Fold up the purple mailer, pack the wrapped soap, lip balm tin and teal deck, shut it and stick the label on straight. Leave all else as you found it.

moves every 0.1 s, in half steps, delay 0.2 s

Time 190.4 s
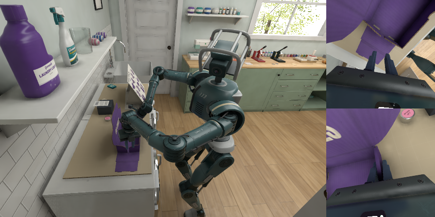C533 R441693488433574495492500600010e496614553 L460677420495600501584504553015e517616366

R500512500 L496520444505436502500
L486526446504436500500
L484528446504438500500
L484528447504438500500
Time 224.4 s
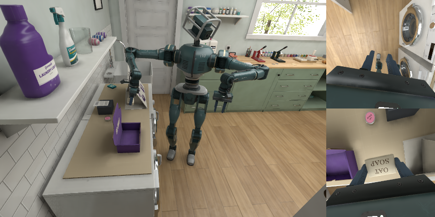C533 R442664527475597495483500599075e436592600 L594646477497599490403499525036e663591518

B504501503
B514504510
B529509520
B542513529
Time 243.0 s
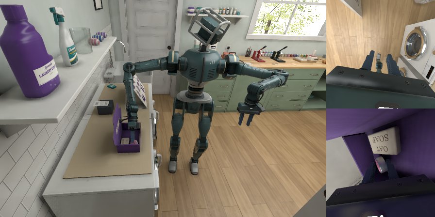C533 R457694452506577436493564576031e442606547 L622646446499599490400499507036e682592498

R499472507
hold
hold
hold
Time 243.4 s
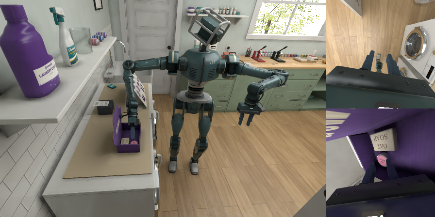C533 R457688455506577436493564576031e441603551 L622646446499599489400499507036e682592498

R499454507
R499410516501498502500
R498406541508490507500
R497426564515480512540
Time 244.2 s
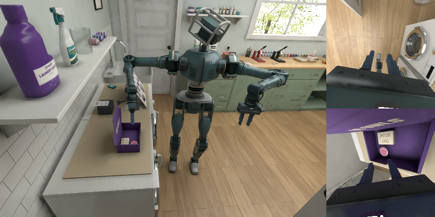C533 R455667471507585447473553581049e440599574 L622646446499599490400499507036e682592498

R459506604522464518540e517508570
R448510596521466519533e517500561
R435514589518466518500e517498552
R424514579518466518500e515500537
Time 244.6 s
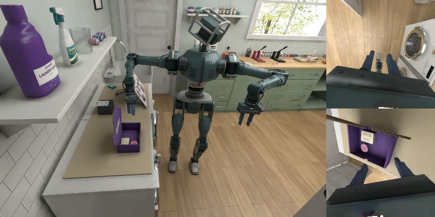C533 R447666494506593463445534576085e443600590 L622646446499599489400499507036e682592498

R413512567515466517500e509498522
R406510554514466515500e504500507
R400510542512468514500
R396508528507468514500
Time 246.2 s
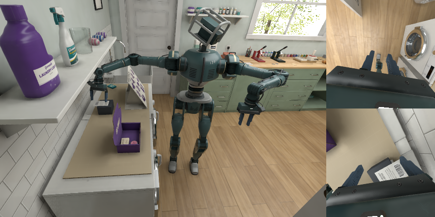C533 R382666530495596471402501520104e444602592 L622646446499599489400499507036e682592498

hold
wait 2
B496500497
B484498488
B469497476
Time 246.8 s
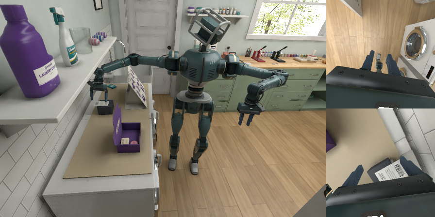C533 R382666531495596471402500520104e444602593 L622647446499599490400499508036e682592498

B456497466
B449497461
B449496462
R501498497 B456496467
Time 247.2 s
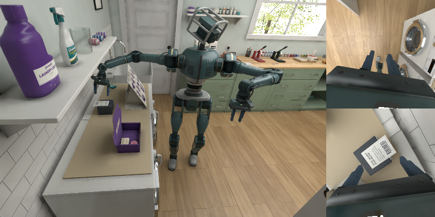C533 R379666567492596472404501530104e447602623 L610646460498599490401500517036e674592506

B468498475
B484499486
B493497493
B489491489
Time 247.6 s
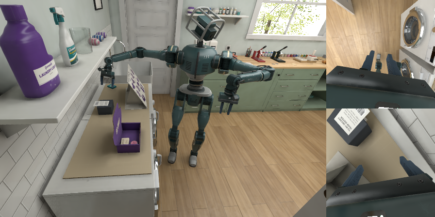C533 R380666598490595472407501537104e451602648 L601646473497599489403500525036e669592513

B477484478
B465477468
B459473463
B459473462
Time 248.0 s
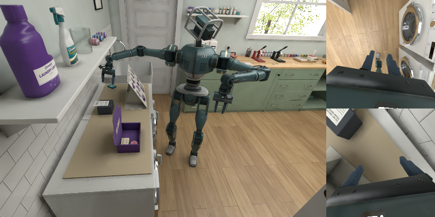C533 R376666620488596474410500543104e450602666 L589647482496599490405499531036e659592518

B463477466
B472482475
B485490486
hold
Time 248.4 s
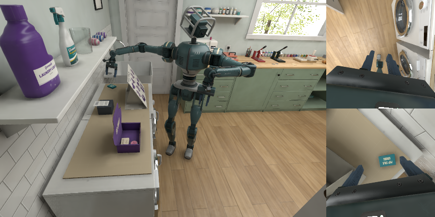C533 R372666660485595474414501552104e451602697 L570646500495599490409500540036e644592529

hold
hold
hold
hold
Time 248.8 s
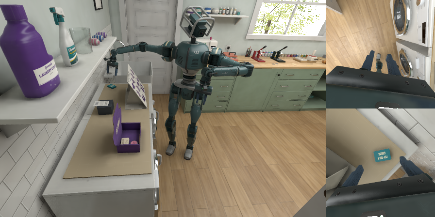C533 R373665661485596475415500552104e452602699 L569647500495599491409499541036e643592529

hold
hold
hold
hold
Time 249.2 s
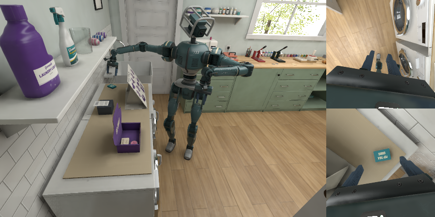C533 R372666662485596475415500552104e452602699 L569646501495599491409499541036e643592529

R500504500 L500504500
R500516500e500516500 L500516500e500516500
R500532500e500534500 L500534500e500534500
R500544500e500542500 L500546500e500542500
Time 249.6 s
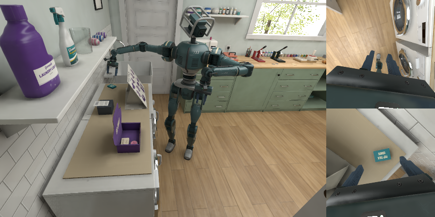C533 R372667662485596475415501552104e452603699 L569648501495599490409499541036e643593529

R500550500e499540498 L500548500e500544500
R500542500e499536498 L500540500e500538500
R500532500e500532500 L500532500e500532500
R500520500e501530502 L500520500e500526500
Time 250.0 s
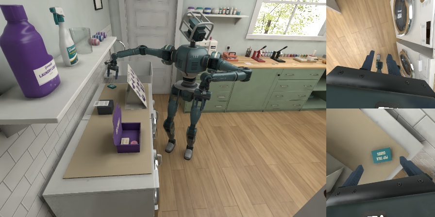C533 R372677662485596475415501552104e451612699 L569658501495599491409500541036e643603529

Re501520502 Le500514500
R500500500
hold
hold
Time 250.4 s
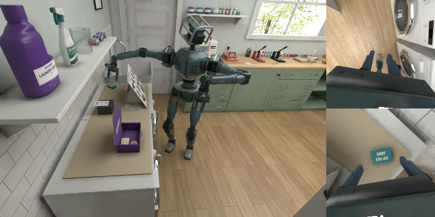C533 R372680662485596475415501552104e452617699 L569660501495599491409499541036e643606529

hold
R496530493500502500491
R492560488
R490570485500502500500
R490566485
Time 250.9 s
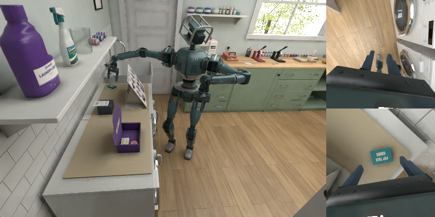C533 R372684661485596475415501553097e450617697 L569661501495599491409499541036e643606529

R493552486
R495538489
R496520497
hold
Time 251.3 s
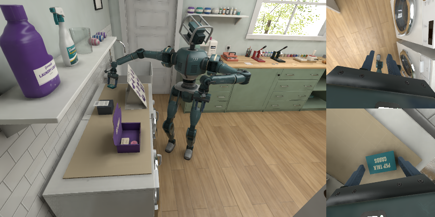C533 R370697658485596475415500553095e445617690 L569661501495599491409499541036e643606529

hold
R500502500500500500478
hold
hold
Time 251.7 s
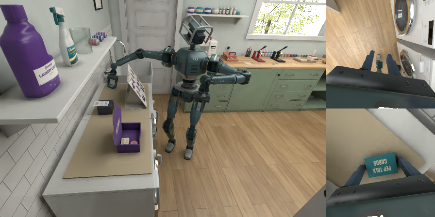C533 R370699658484596475415500553095e445617690 L569661501495599491409499541036e643606529

hold
hold
R502500499
hold
hold
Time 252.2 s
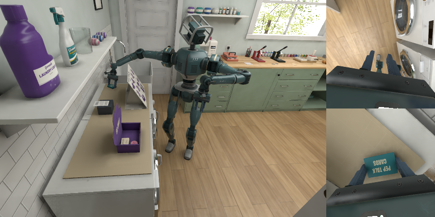C533 R370699658484596475415500553079e445617690 L569661501495599491409499541036e643606529

R502460499
R505418497
R512404496
R517404494
R519406493e523500527
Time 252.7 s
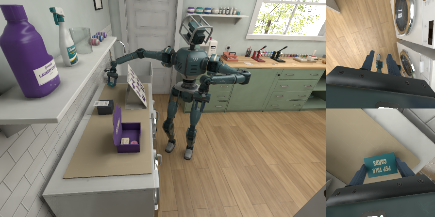C533 R371687657484596475416500554079e449616696 L569661501495599491409499541036e643606529

R521408492e514502518
R521408489500500500500
R521416489
R512448494
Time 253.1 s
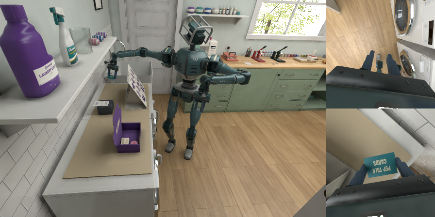C533 R375667655484596475416500554079e453615700 L569661501495599491409500541036e643607529

R504484498
hold
hold
hold
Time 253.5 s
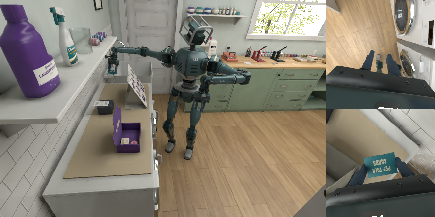C533 R377657654484596475416500554079e453615701 L569661501495599491409499541036e643607529

hold
R499500498
R501500497
hold
R500500500
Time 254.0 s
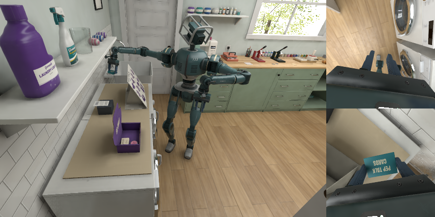C533 R377658653484596475416500554079e453615700 L569661501495599491409499541036e643607529

hold
hold
B503502502
B511508509
B521517518
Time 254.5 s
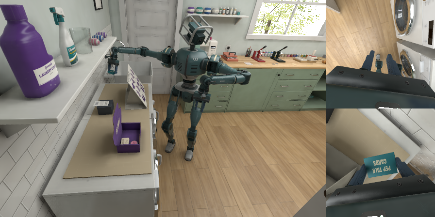C533 R377658653484595475416500554079e453615700 L569660501495599490409500541036e643607529

B530524525
B537529530
B539530532
B536528530
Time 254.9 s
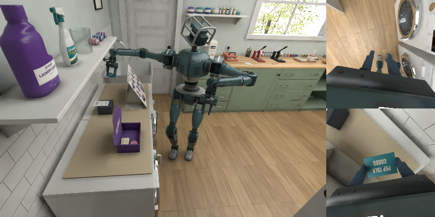C533 R380658624486595474412500547079e453615676 L583661486496599490406500534036e655607520

B530524525
R500500504500500500500 B521517519
B511508510
B507502506
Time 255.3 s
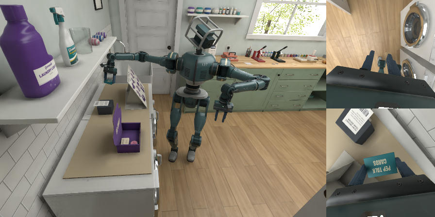C533 R387657591488596474408500540079e454615650 L600661470496599490404499527036e668607510

B516502511
B531505521
B545507530
B552509535
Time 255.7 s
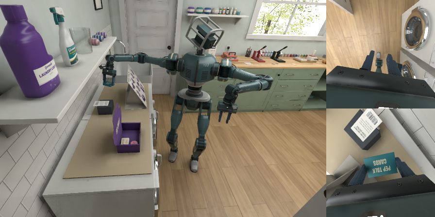C533 R386658578489595472407501537079e452615637 L604660464497599489403500523036e671607506

B552509535
B544508531
B532506523
B516503511
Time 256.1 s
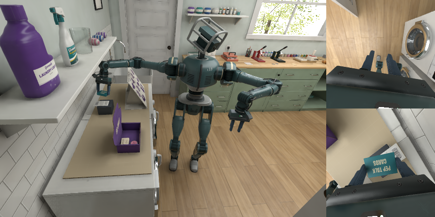C533 R389658534492596472404500527079e447615601 L617661444498599490401499513036e679607494

hold
hold
hold
hold
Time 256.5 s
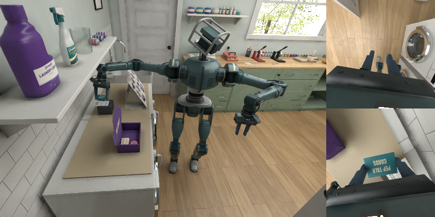C533 R389658527493596472403500525079e447615595 L620660442498599489401499511036e681607492

hold
hold
R506502499502502499500
R536510491510508493500
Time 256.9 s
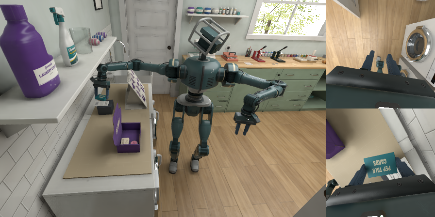C533 R390658527493596472403500525079e447615595 L620661442498599490401499511036e681607492

R567520482520514486500
R579526480524520486500
R579528482523524488500
R580524484521526492500
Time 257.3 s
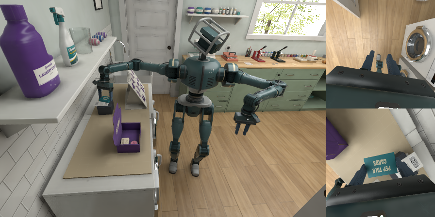C533 R402662524498599484407503535079e447613594 L620661441498599490401499511036e681607492

R580520482518530495500
R585512477515532499500e495500489
R588504471510532502500e492502484
R586500461506532504500e488500472
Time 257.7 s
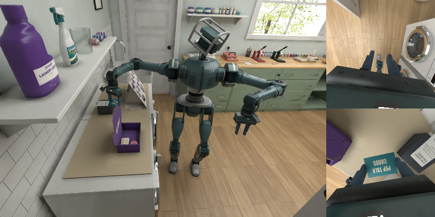C533 R420666519498600498417499556079e446612592 L620661441498599490401500511036e681607492

R579496453505532506500e485498458
R575496444502532508500e484500446
R568496436500534509500
R561498431498534510500
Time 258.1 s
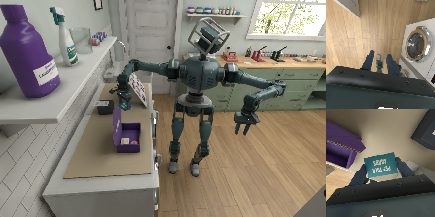C533 R438666509493600503433493574079e443612583 L620661441498599489401500511036e681607492

R554502425494532510500
R544508424492532511500
R534512425492532511500
R526518428492530511500
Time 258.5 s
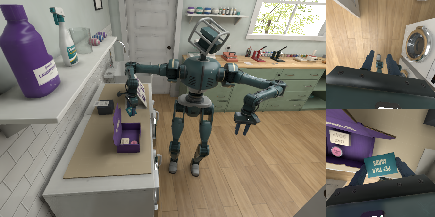C533 R450666493485599503455491589079e441612565 L620661441498599489401500511036e681607492

R518522435489528510500
R512526444489526510500e506500445
R508528453491524509500
R505528462490520507500
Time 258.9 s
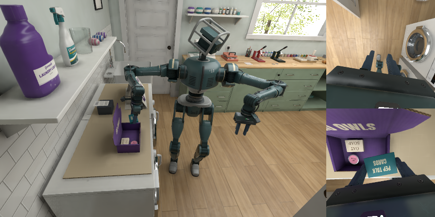C533 R455671478477597500476494597079e442613549 L620661441498599489401500511036e681607492

R501528470490518507500
R499520480494514505500
R501512488496508502500
hold
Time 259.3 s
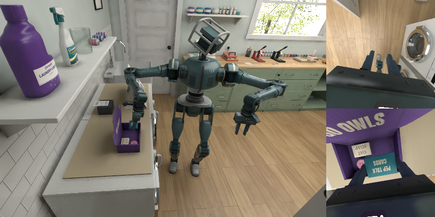C533 R455677471471596498490499599079e444614542 L620661441498599490401500511036e681607492

hold
hold
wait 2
R499498503
hold
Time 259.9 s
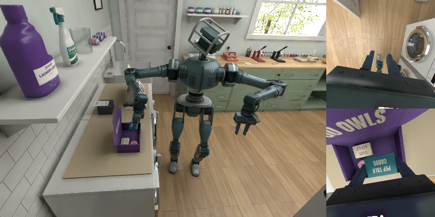C533 R455678471471596497491500600079e444615542 L620661441498599490401499511036e681607492

hold
hold
R503534501501498502500
R504568500
R502580499500498500500
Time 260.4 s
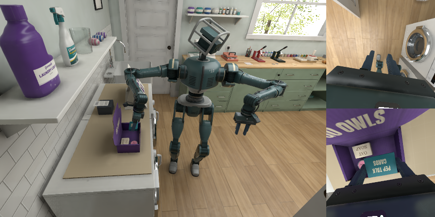C533 R455678471471596497491500600079e444615542 L620661441498599490401499511036e681607492

R502574499
R500556500
R500534500500500500510
R500516500500500500507
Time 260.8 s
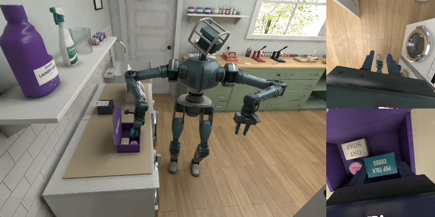C533 R456695471471596497490499599079e445620539 L620661441498599490401499511036e681607492

hold
hold
hold
hold
R500452500
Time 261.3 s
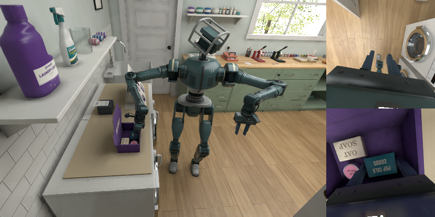C533 R456698471471596497490500599086e445621539 L620661441498599490401499511036e681607492

R503406501500498500500e492468515
R509396500500492500500e492464515
R516412496500482500500
R533440490502464499500
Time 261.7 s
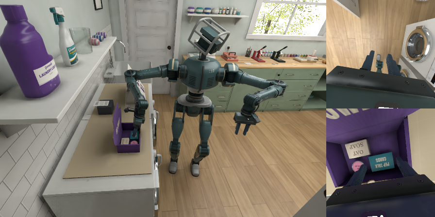C533 R457682471471596496487500599086e444615542 L620661441498599489401499511036e681607492

R549464486503448501500
R557472484503442501500
R560474485502440499500
R560474485502438499500
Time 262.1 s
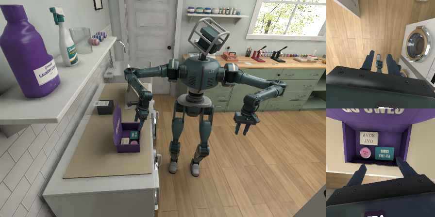C533 R466672468474596488453498588086e444613541 L620661441498599490401499511036e681607492

R560474485504438498500
R560474485504438498500e506486481 Le500502500
R556474487502444499500
R535484494500466500500
